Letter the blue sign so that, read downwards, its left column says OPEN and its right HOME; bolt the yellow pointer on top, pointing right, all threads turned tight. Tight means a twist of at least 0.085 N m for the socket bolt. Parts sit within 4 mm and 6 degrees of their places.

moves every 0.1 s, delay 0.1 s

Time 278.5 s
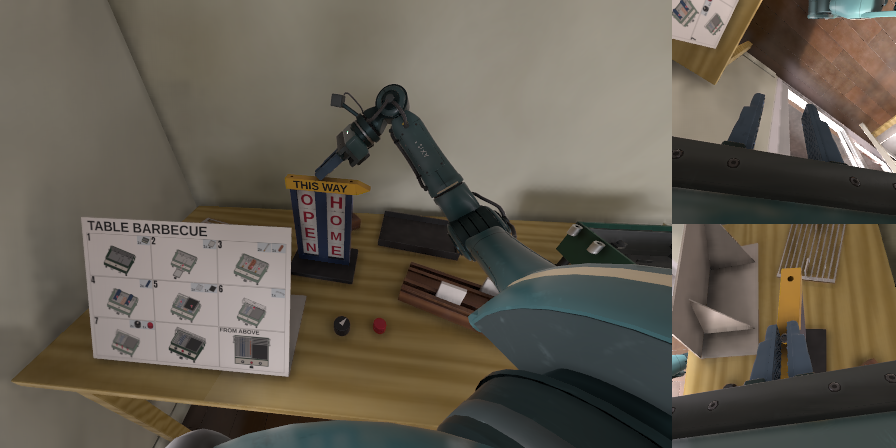C537 R489557377427569498498500600008e566566331 L402523252500600500534500406040e384500187 E471537

hold
hold
hold
hold
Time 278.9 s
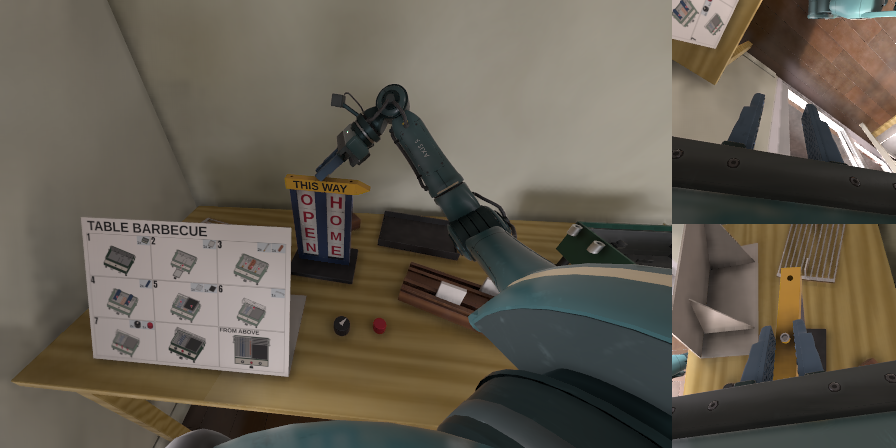C537 R489557377427569499498500600020e566566331 L402523252500600500534500406040e384500187 E471537

R500500500500500498500
R501500500500500494500
R502500500501495489500
R501500499502480487500e481473511
R500500499502467487500e476459513
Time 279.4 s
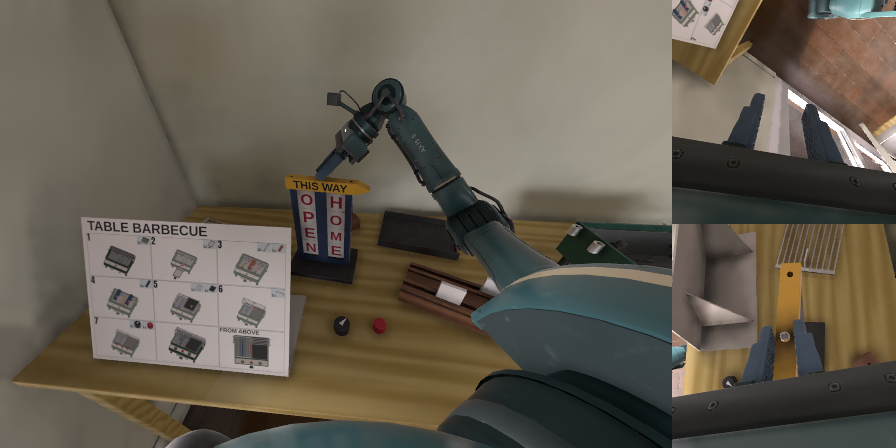C537 R490557377434575497495500600020e563563333 L402523252500600500534500406040e384500187 E471537

R501500499504461488500e475453511
R502499499506460489500e473452507
R502499500507463490500e471457503 Le500499500
R502500500507465492500e473462499
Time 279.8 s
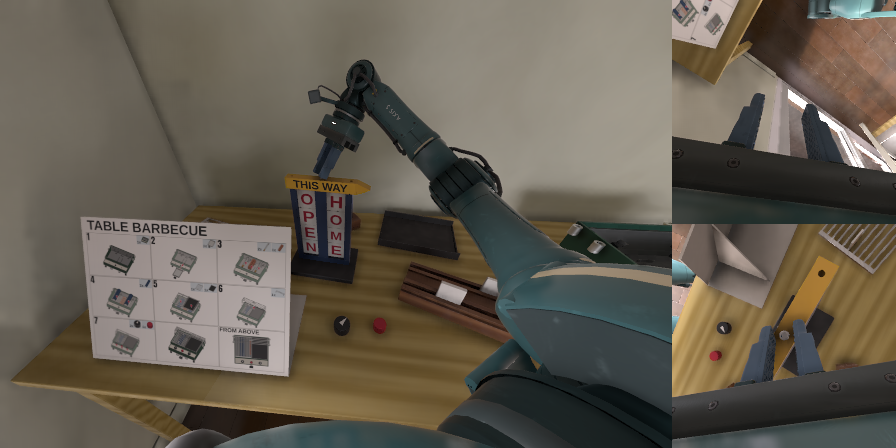C537 R490557376458586471444500583020e552544337 L402523252500600500534500406040e384500187 E471537

R502501501509464493500e476464496
R502500501511461494500e477466495
R501500501512459495500e482473493
R501500501513458497500
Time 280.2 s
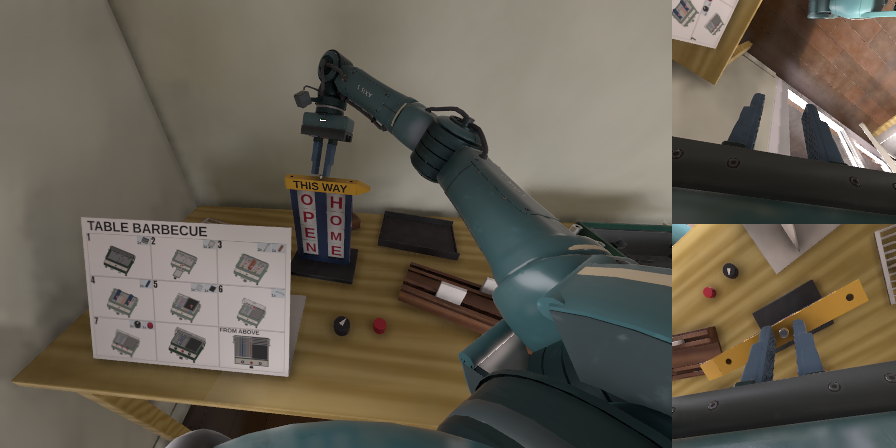C537 R491557376485594468409499540020e541528336 L402523252500600500534500406040e384500187 E471537

R501500501513458499500e504489497
R501501501513458501500
R501501501512459503500
R500500501511461504500
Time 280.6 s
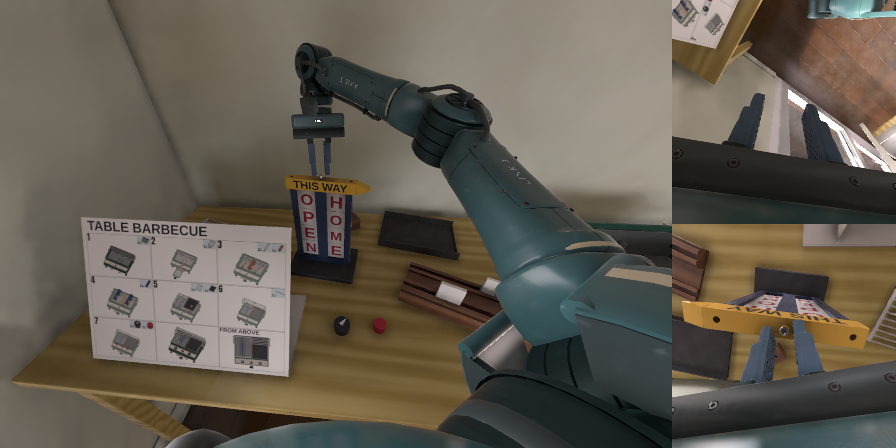C537 R491557376503599485402499478020e541522335 L402523252500600500534500406040e384500187 E471537

R500499500508469504500
R500500500505480504500
R500500500503490503500
R500500500501496501500
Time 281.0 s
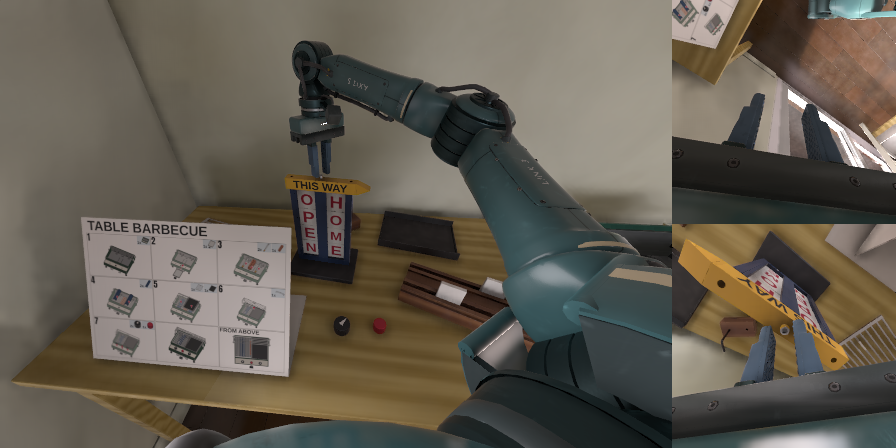C537 R491557377501600499423500437020e549522335 L402523252500600500534500406040e384500187 E471537

hold
hold
hold
R500502500
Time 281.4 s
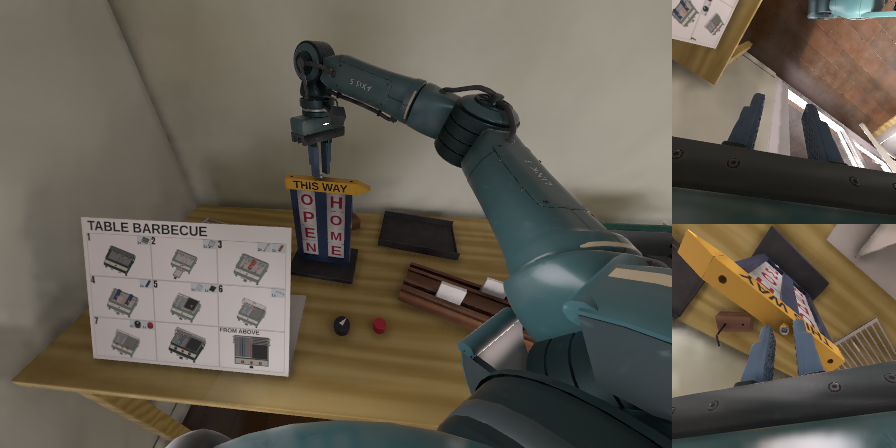C537 R491556377500600500425500434020e550522335 L402523252500600500534500406040e384500187 E471537

R501503500
R501504499
R501504499
R500505500
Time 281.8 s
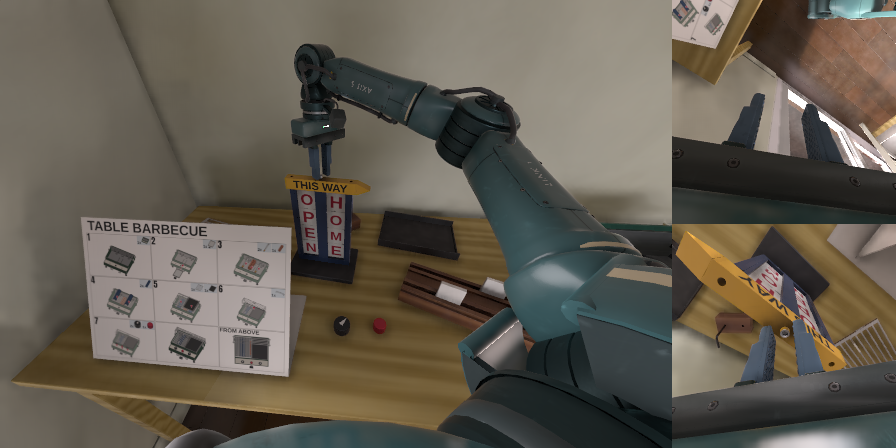C537 R491558376500600500425500434020e550523335 L402523252500600500534500406040e384500187 E471537

R500505501
R500504500
R500504500
R500500500
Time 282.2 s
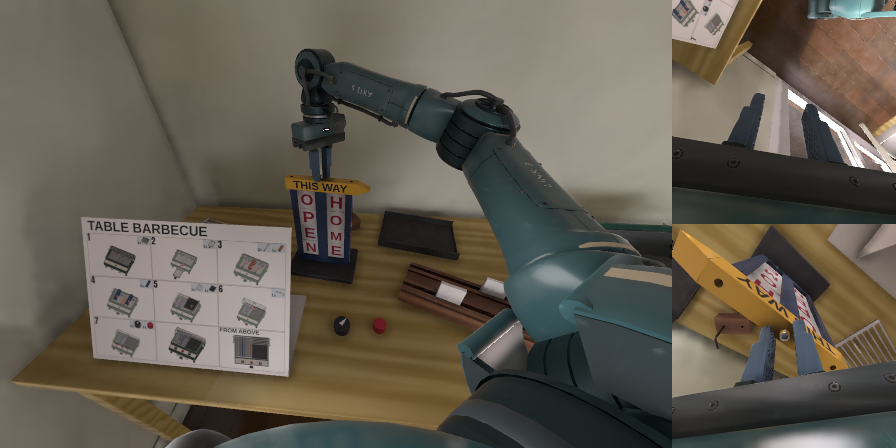C537 R491559376500600500425500434020e551524336 L402523252500600500534500406040e384500187 E471537

hold
hold
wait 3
R500500500500500500496
R500499500
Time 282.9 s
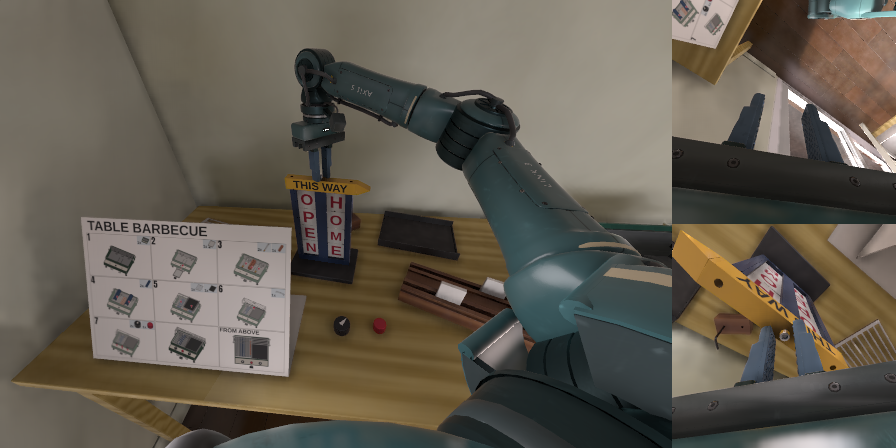C537 R491559376500600500425500434020e550523335 L402523252500600500534500406040e384500187 E471537

R500498500500504500483
R500499500500522500500
R500500500500542500500
R500500500501552500500
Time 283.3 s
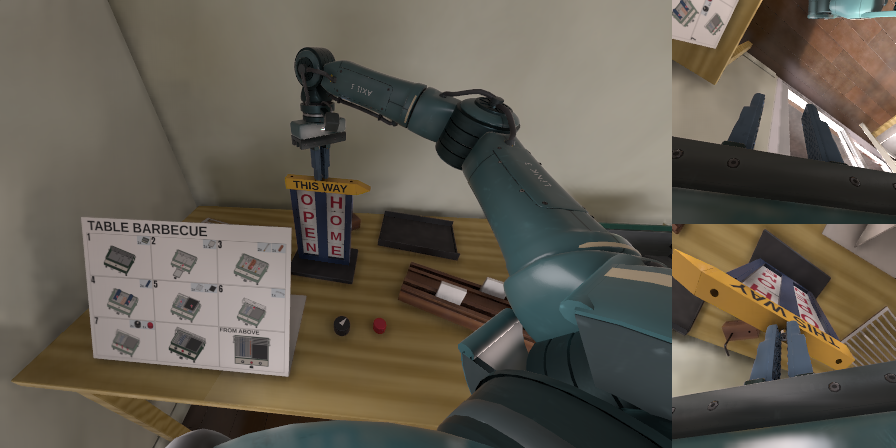C537 R491559376500600500412500453008e550523335 L402523252500600500534500406040e384500187 E471537

R501499501501554500500
R501499501501554500500
R501499501501553500500
R501499501501553499500
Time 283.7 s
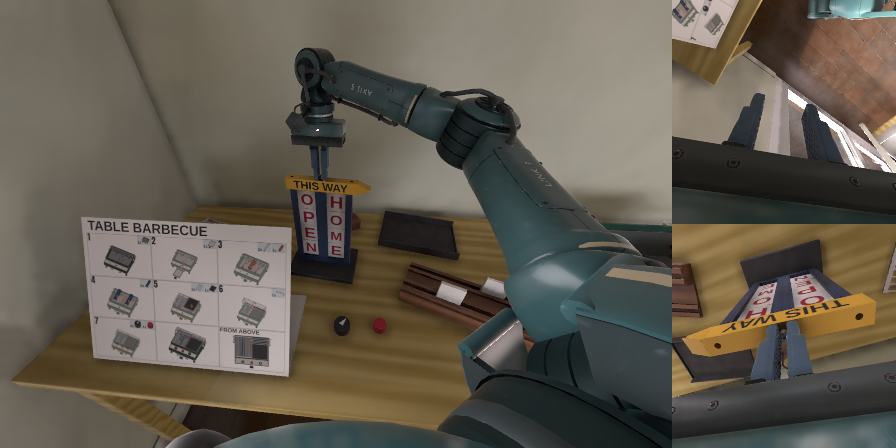C537 R491559376499600499405500531008e551523335 L402523252500600500534500406040e384500187 E471537

R502499501501554499500e501493498
R502499501501554499500
R502499501501554499500
R503499500501554499500
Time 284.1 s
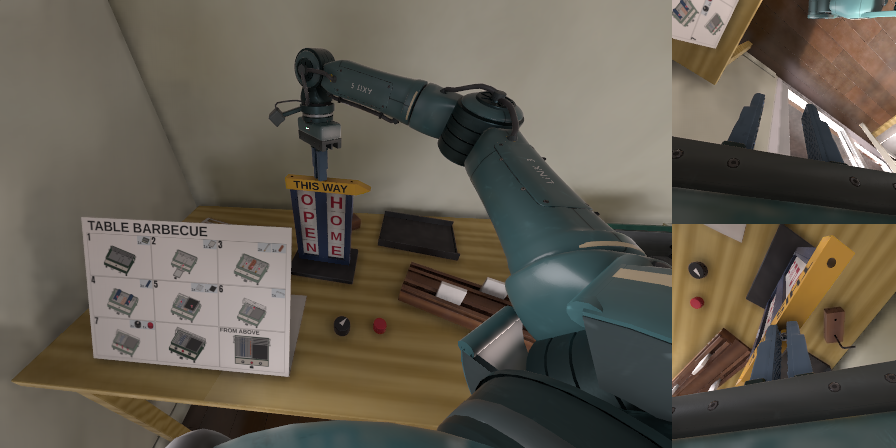C537 R491559376499600499456500590008e551521335 L402523252500600500534500406040e384500187 E471537

R503499500501553499500
R503499500501553499500
R503499500501554499500
R503499499501554499500
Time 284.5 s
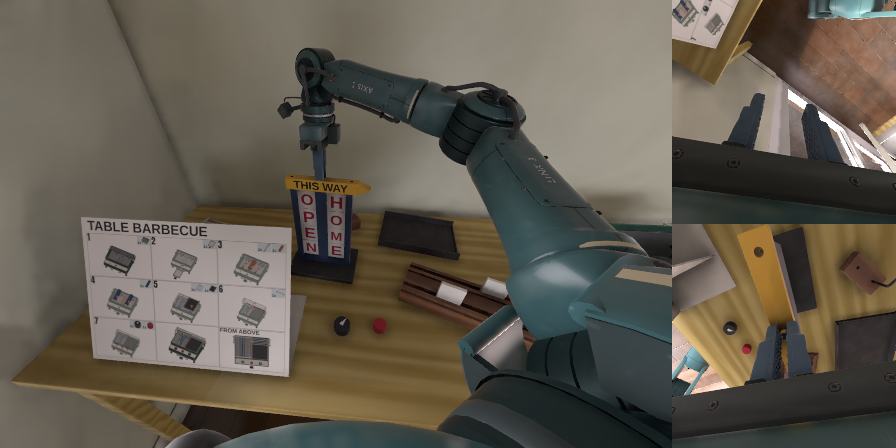C537 R491559376499600500535501594008e551521335 L402523252500600500534500406040e384500187 E471537

R503499499501554498500
R503499499501553498500
R503499499501553498500e500494498
R502499498500553498500
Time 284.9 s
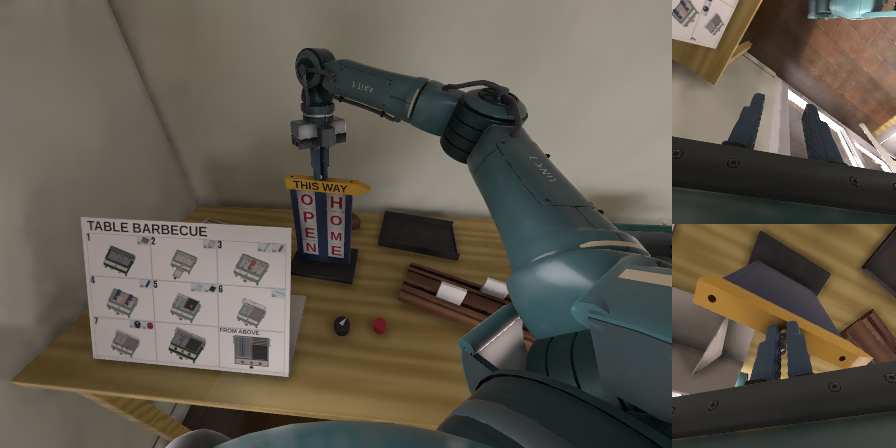C537 R491559377499600500592501540008e551520334 L402523252500600500534500406040e384500187 E471537

R502499498500554498500
R502499498500554498500
R502499498500553498500
R501499498500553499500
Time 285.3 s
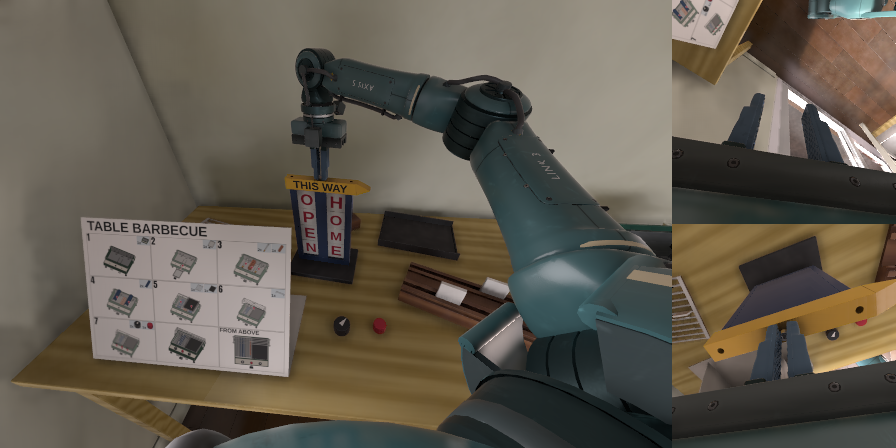C537 R491559377499600500592501461008e551519334 L402523252500600500534500406040e384500187 E471537

R501499498500553499500e498493498
R501499498500553499500
R501499499500554499500
R500499499500554499500
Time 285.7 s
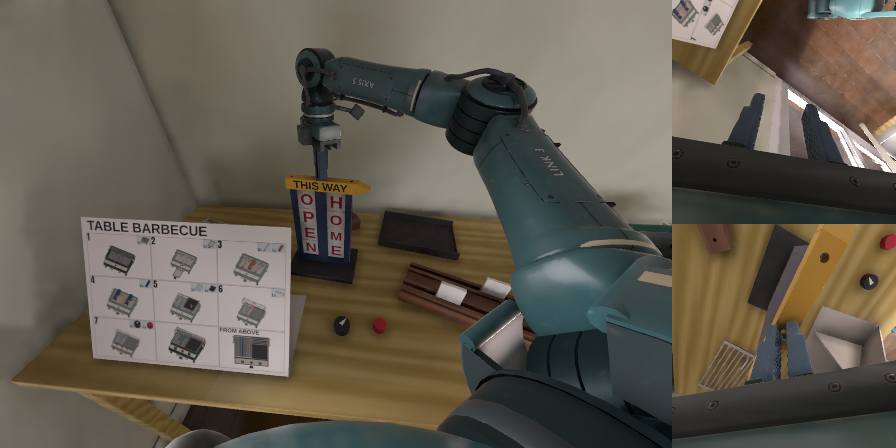C537 R491559377499600500535501406008e551517333 L402523252500600500534500406040e384500187 E471537

R500499499500549499500
R500499499500531499500
hold
hold
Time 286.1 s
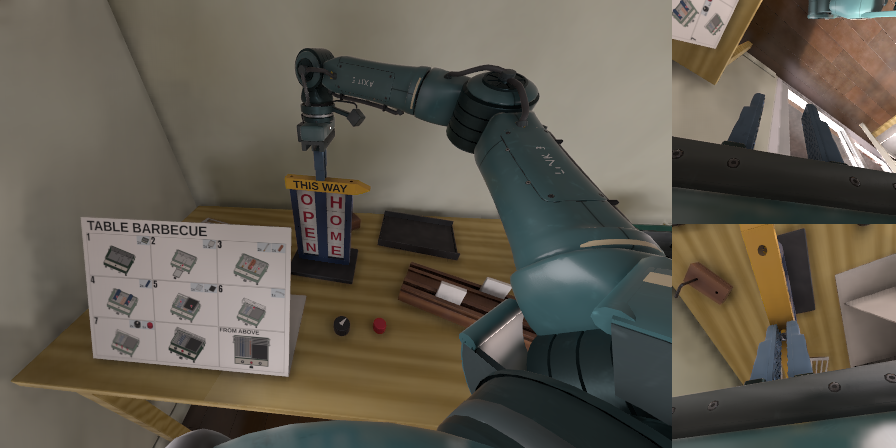C537 R491559376500600500478500402008e551516333 L402523252500600500534500406040e384500187 E471537

hold
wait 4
R500498499500478499510
R500498499499456499508
R500498499499447499500
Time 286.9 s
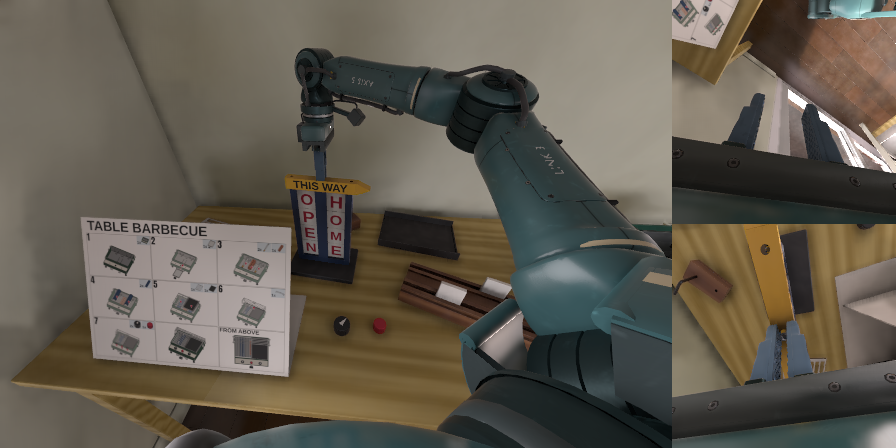C537 R491559376500600500491500400008e551516333 L402523252500600500534500406040e384500187 E471537

R500498499499446500500
R500498499499446500500
R501500500500447499500
R501502500500447499500e500500500
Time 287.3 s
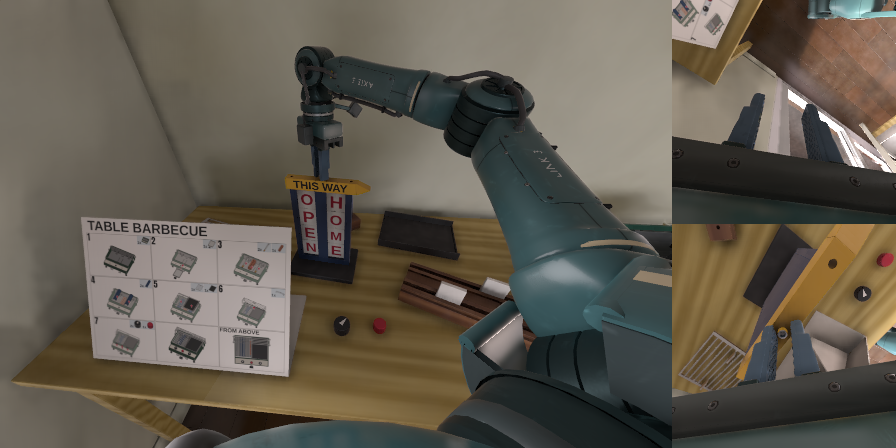C537 R491558376499600500566500425016e551518334 L402523252500600500534500406040e384500187 E471537

R500501500499446500500
R499499500499446500500
R500500500499447500500
R500500500500447500500
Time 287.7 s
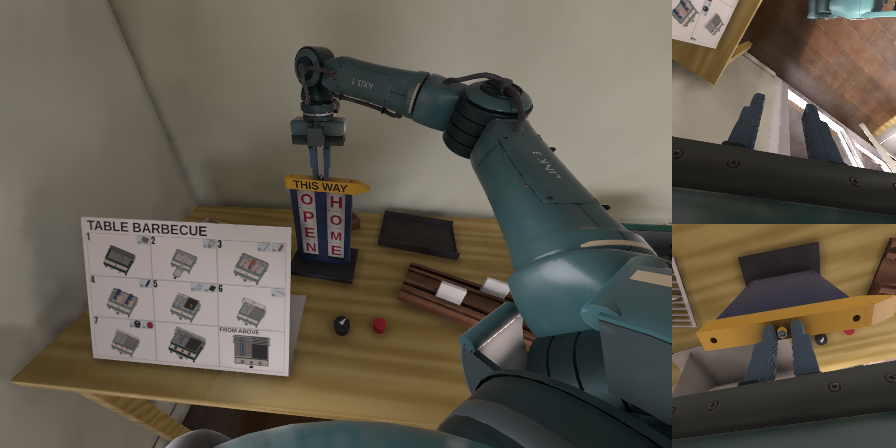C537 R491558376500600500600500495016e551518334 L402523252500600500534500406040e384500187 E471537

R500500500500447500500
R500500500499447500500
R500500500499446500500
R500500500500446500500
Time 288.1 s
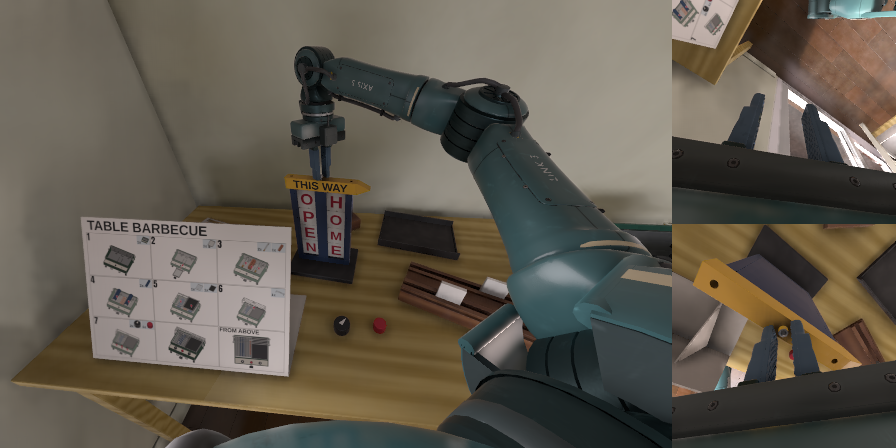C537 R491558376500600500573500569016e551520335 L402523252500600500534500406040e384500187 E471537

R500500500500447500500
R500500500499447500500e500499500
R500500500499446500500
R500500500500446500500
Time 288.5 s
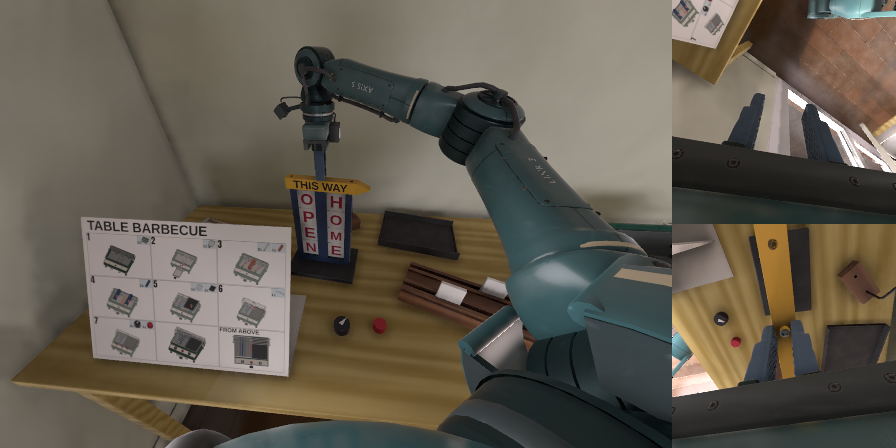C537 R491559376500600500501500600016e551521335 L402523252500600500534500406040e384500187 E471537

R500501500500447500500
R500500500499447500500
R500499500499447500500
R500500500500447500500
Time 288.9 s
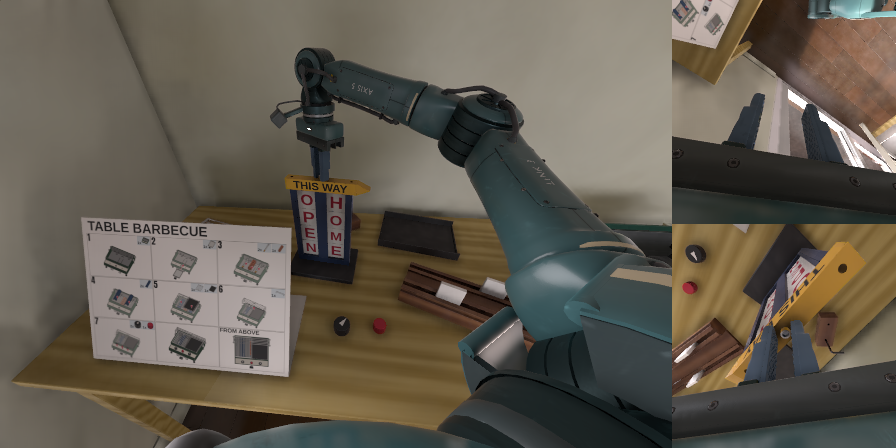C537 R491559376500600500428500569016e551522335 L402523252500600500534500406040e384501187 E471537

R500500500500446500500
R501500500499446500500
R500500500499447499500
R500500500500447500500
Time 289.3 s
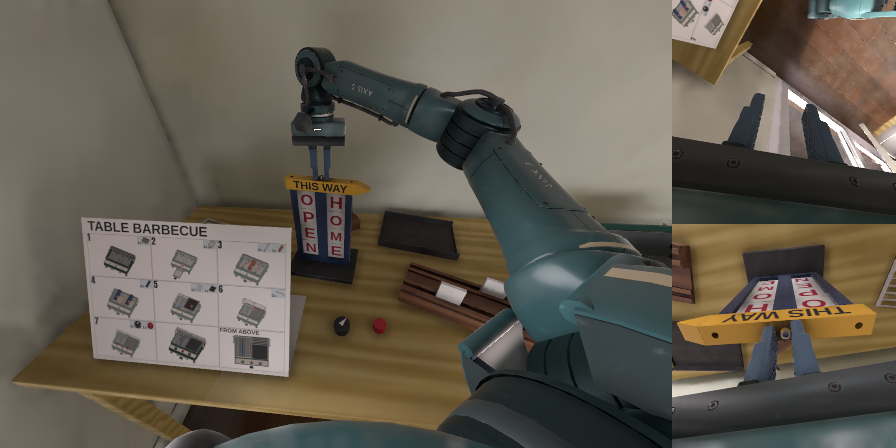C537 R491559376500600500400500496016e551524335 L402523252500600500534500406040e384501187 E471537

R500500500500454500484
R500500500500491500500
R499500500500531500500e499495499
R500500501500550500500
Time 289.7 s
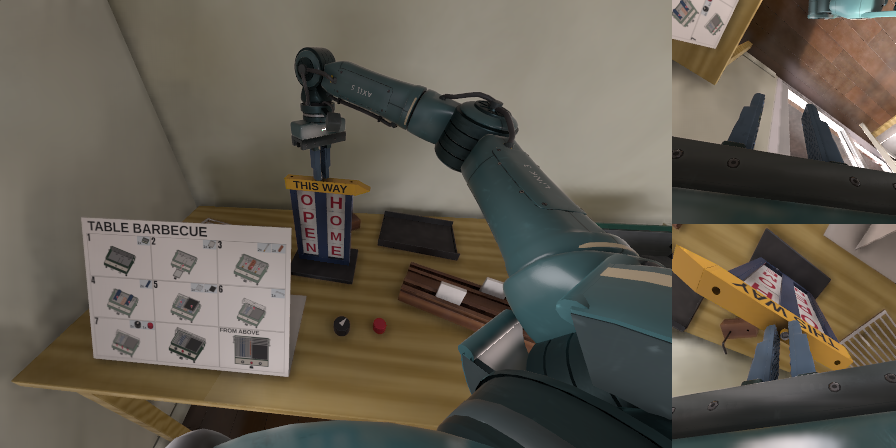C537 R491559376500600500416500446010e550524336 L402523252500600500534500406040e384501187 E471537

R500500501501554500500
R501500501501554500500
R501500501501551500500
R502500501501539500500
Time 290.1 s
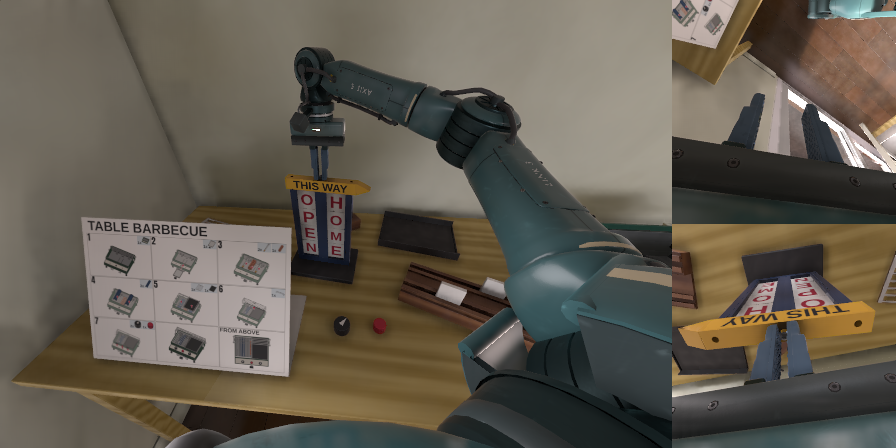C537 R491559376500600500402500521009e550523335 L402523252500600500534500406040e384500187 E471537

R502500501501525500500
R502500501501519499500
R502500501501518499500
R502500501501518500500
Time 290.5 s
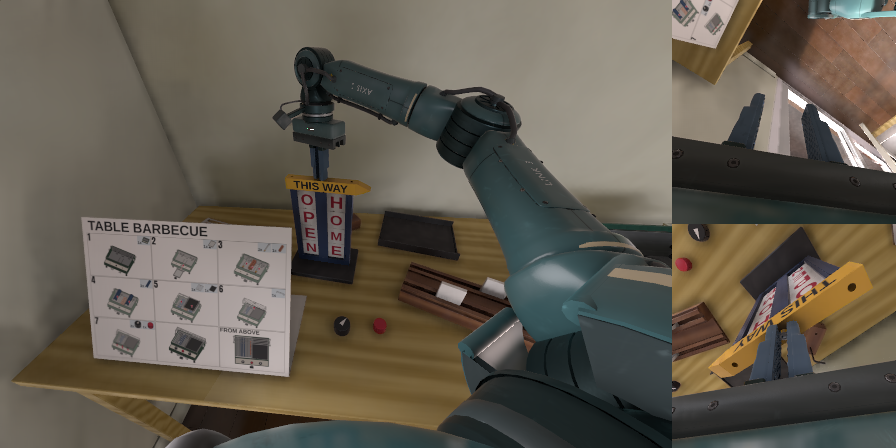C537 R491559376500600499421500562009e550523335 L402523252500600500534500406040e384500187 E471537

R503500501501520500500
R503500500501532499500
R503500500501546499500e501495499
R503500500501552499500
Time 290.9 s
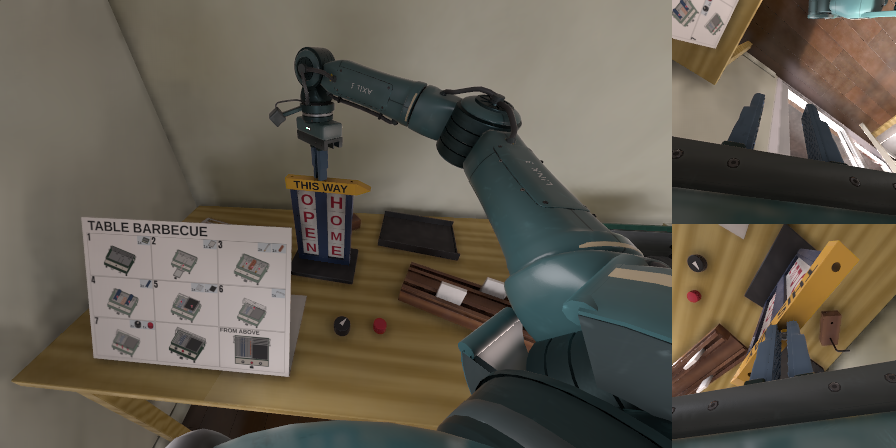C537 R491559376499600499448500586009e550522335 L402523252500600500534500406040e384500187 E471537

R503500500501551499500
R503500499501539499500
R503500499501526499500
R503500499501519499500
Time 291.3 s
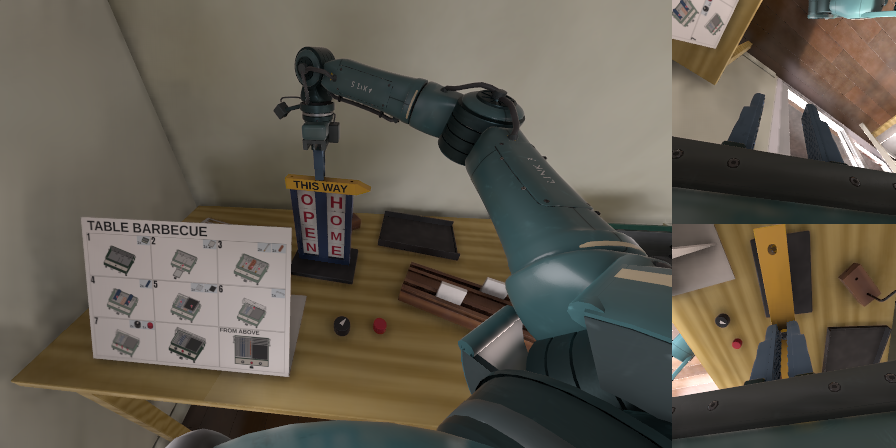C537 R491559376499600499516501599009e551521335 L402523252500600500534500406040e384500187 E471537

R503500499501517499500
R503500499501517498500
R503500498501520498500
R503500498501533499500
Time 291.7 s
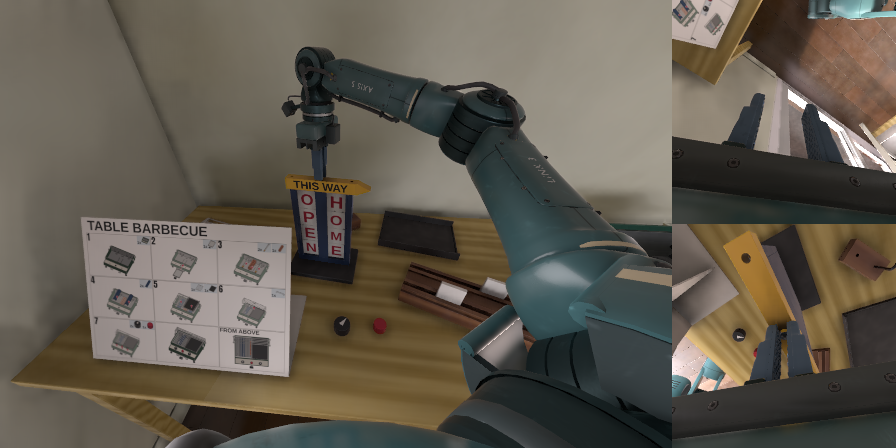C537 R491559377499600500543501590009e551521335 L402523252500600500534500406040e384500187 E471537

R503500498500546499500
R503500498500552498500e500494498
R503500498500553498500
R503500497500553499500
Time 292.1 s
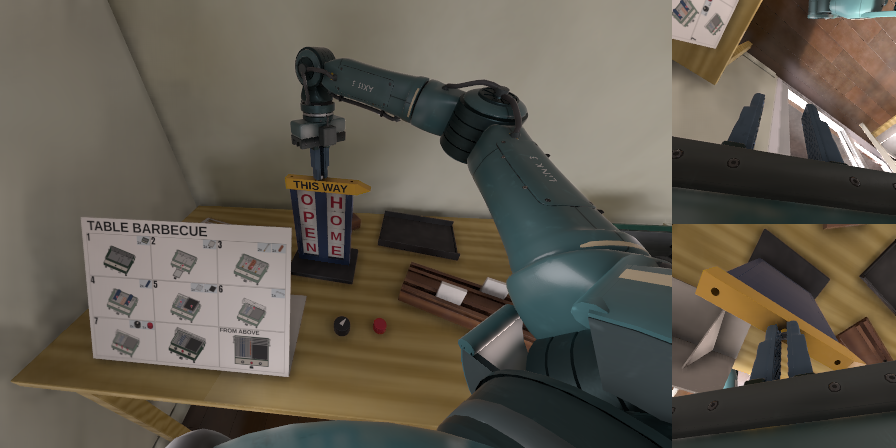C537 R491559377499600500588501548009e551520334 L402523252500600500534500406040e384500187 E471537

R502500497500551499500
R502500497500538498500
R501500497500525499500
R501500497500519499500
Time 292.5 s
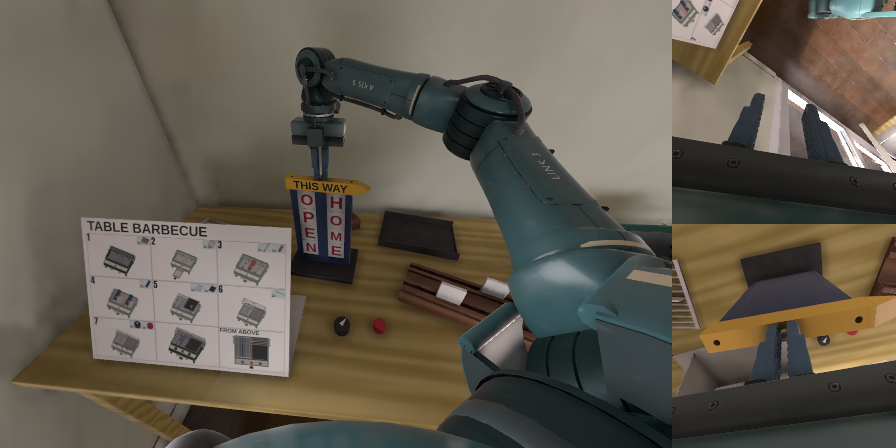C537 R491559377499600501598501479009e551519334 L402523252500600500534500406040e384501187 E471537

R501500497499517499500
R501500497499517499500
R501500497500520499500
R501500497500532499500
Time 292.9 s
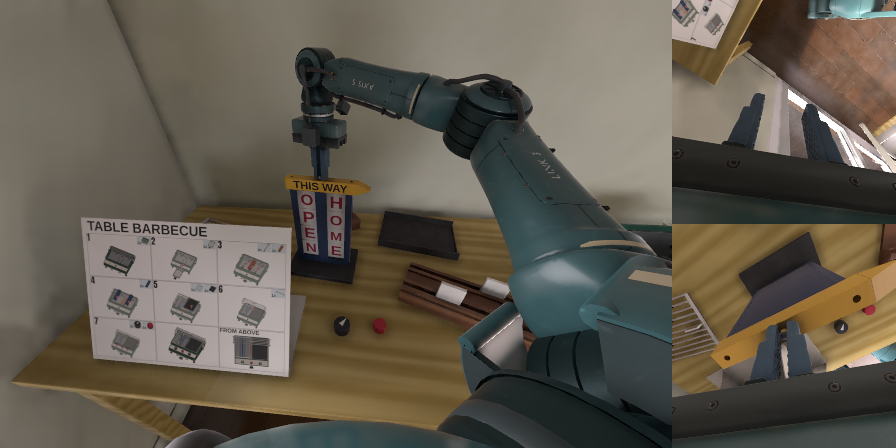C537 R491559377499600501588501453009e551518334 L402523252500600500534500406040e384501187 E471537

R501500497500545499500
R500500498500551499500e498494498
R500500498500553499500
R500500498500553500500
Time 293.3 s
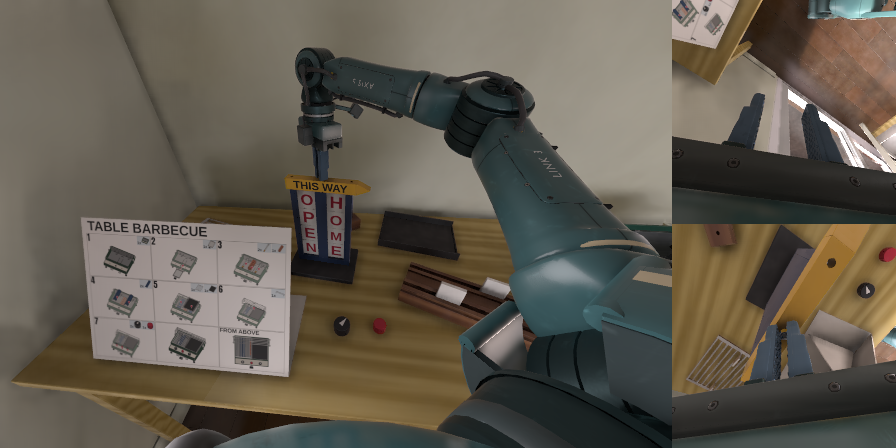C537 R491559377500600500545501410009e551517333 L402523252500600500534500406040e384501187 E471537

R500500498500549500500
R500500499500531499500
R500500499500511500500
R500500499500502500500
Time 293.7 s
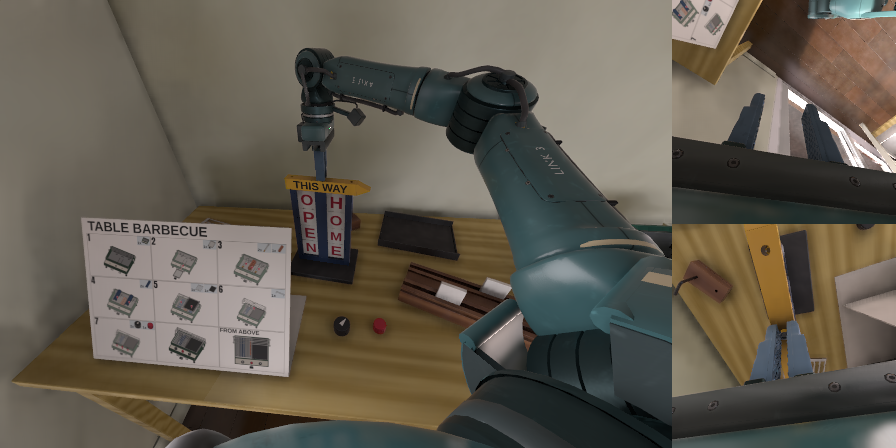C537 R491559376500600500480500402009e551516333 L402523252500600500534500406040e384501187 E471537

hold
hold
R500500499500477500510
R500500500499455500508
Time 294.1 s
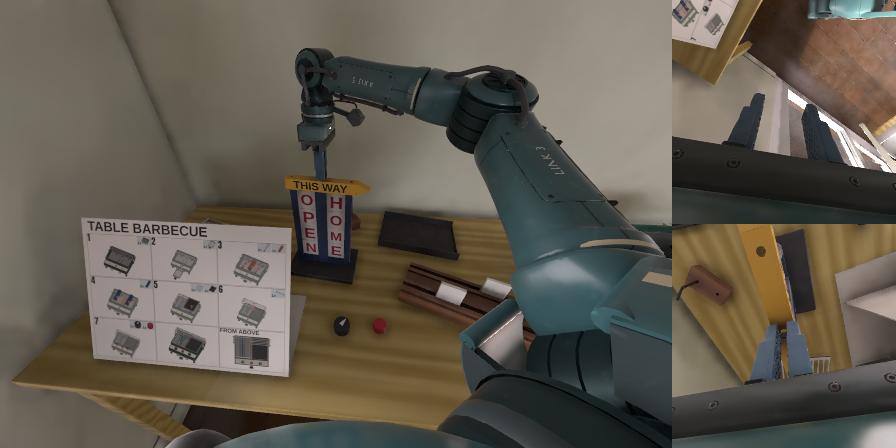C537 R491559376500600500478500403009e551516333 L402523252500600500534500406040e384501187 E471537

R500500500499446499500
R500500500500446500500
R499500500500447500500
R500500500500447500500
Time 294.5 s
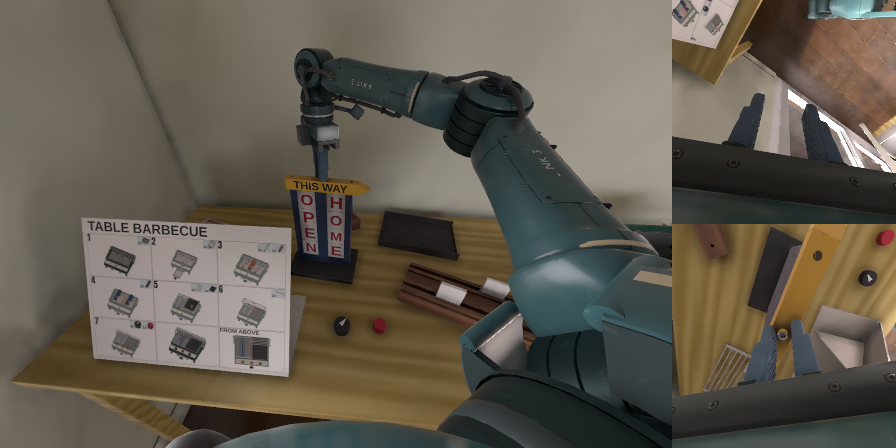C537 R491559376500600500549500413017e551518334 L402523252500600500534500406040e384501187 E471537

R500500500499446500500e499500500
R500500500499446500500
R500499500500447500500
R500500500500447500500
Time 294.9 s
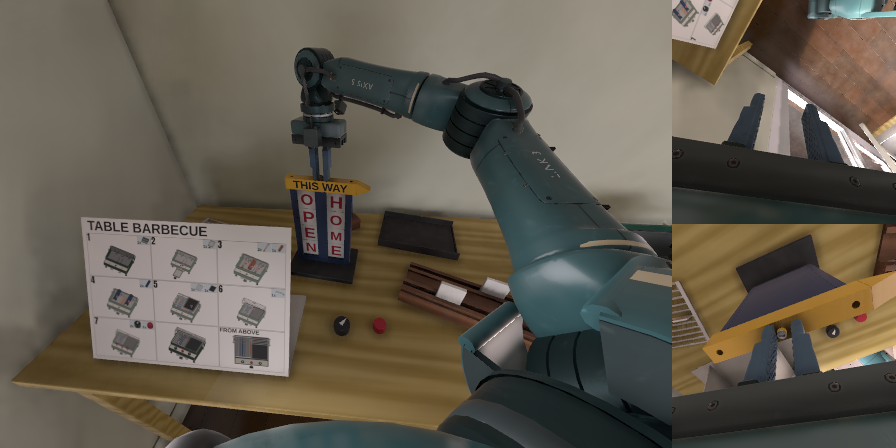C537 R491559376500600500597500475017e551518334 L402523252500600500534500406040e384500187 E471537

R500500500499447500500
R500500500499446500500
R500500500500446500500
R500500500500447500500
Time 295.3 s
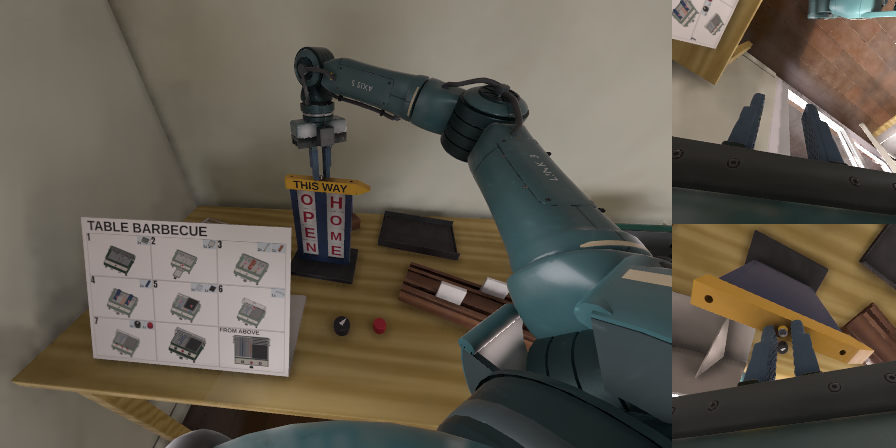C537 R491559376500600500585500553017e551520334 L402523252500600500534500406040e384500187 E471537

R500500500499447500500
R500500500499447500500
R500500500499446500500
R500500500500446500500e500499500
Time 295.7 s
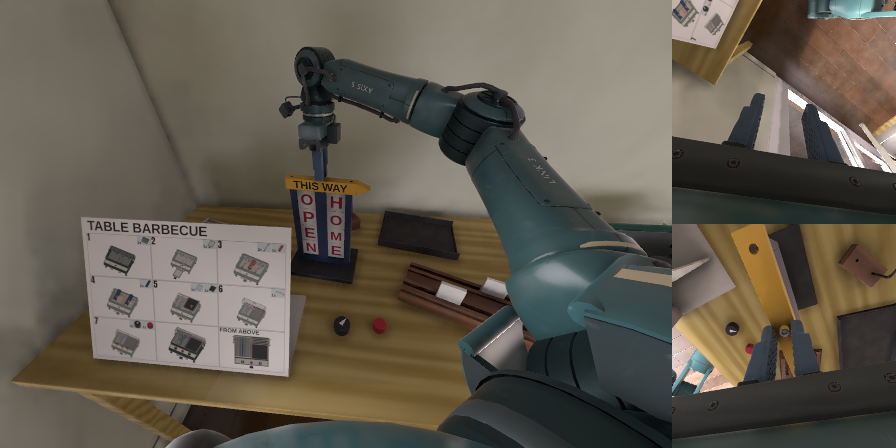C537 R491559376500600500521500598017e551521335 L402523252500600500534500406040e384500187 E471537

R500500500500447500500
R500499500499447500500
R500500500499446500500
R500500500500446500500
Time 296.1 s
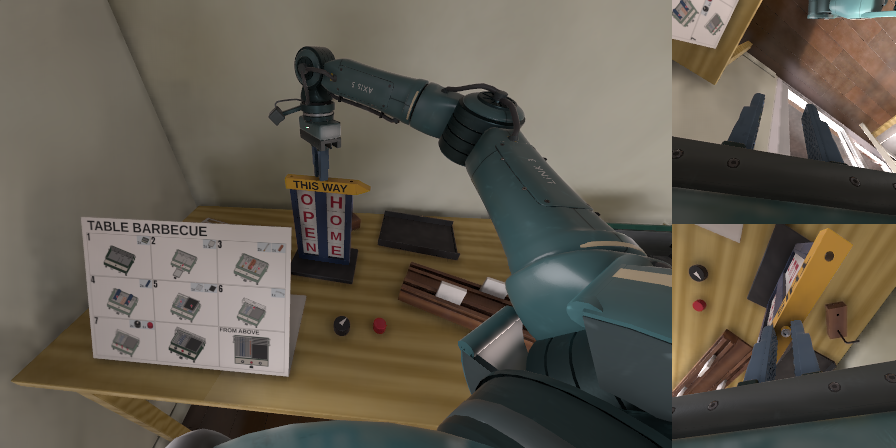C537 R491558376500600500444500583017e551522335 L402523252500600500534500406040e384500187 E471537

R500500500500447500500
R500500500499447500500
R500500500499446500500
R500500500499446500500
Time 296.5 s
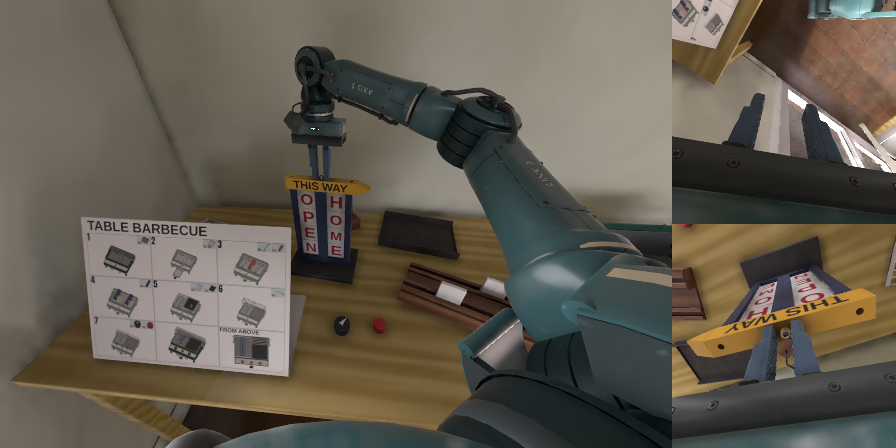C537 R491558376500600500401500516017e551523335 L402523252500600500534500406040e384500187 E471537

R500500500500447500500
R500500500500454500484
R500500500500491500500e501496499
R500500500500532500500
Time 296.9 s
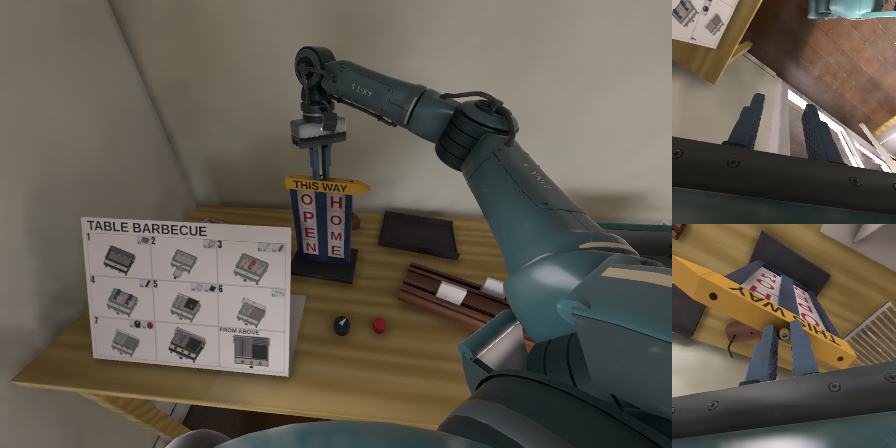C537 R491558376500600500418500443010e550524336 L402523252500600500534500406040e384500187 E471537

R500500501500550500500
R500500501501553499500
R501500501501554499500
R501500501501554500500
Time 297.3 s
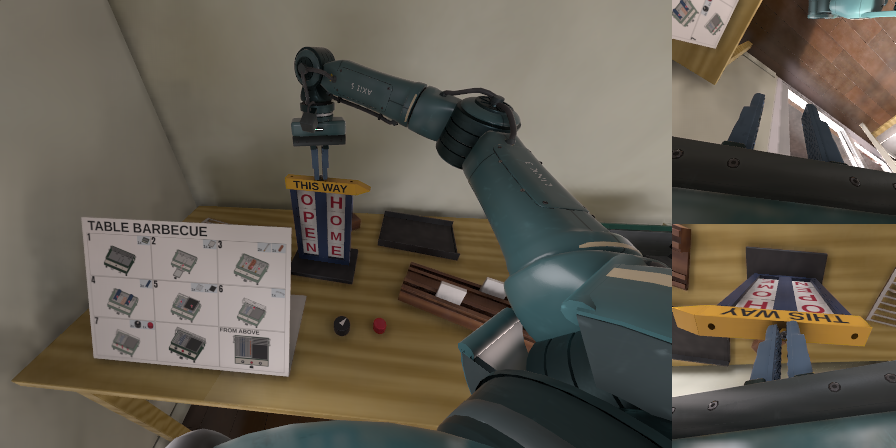C537 R491559376500600500400500500008e550523335 L402523252500600500534500406040e384500187 E471537

R502500501501554500500
R502500501501554500500
R502500501501554499500
R502500500501553499500
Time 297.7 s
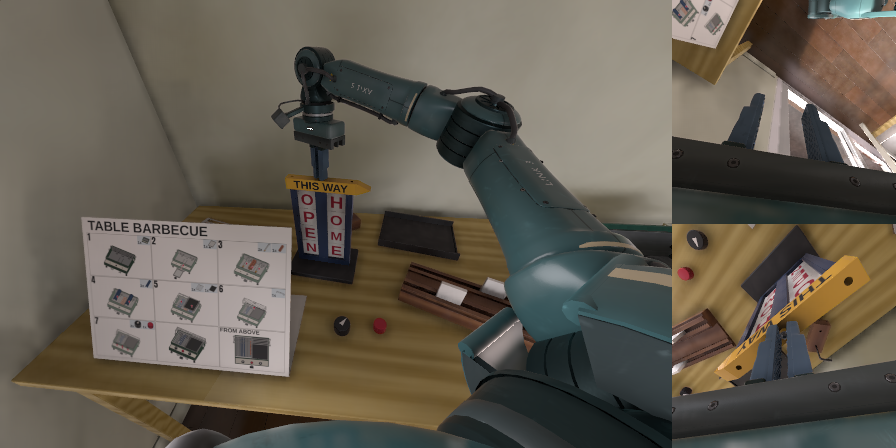C537 R491559376499600499432500573008e551522335 L402523252500600500534500406040e384500187 E471537

R503500500501553499500e503495498
R503500500501551499500
R503500500501539499500
R503500499501526499500
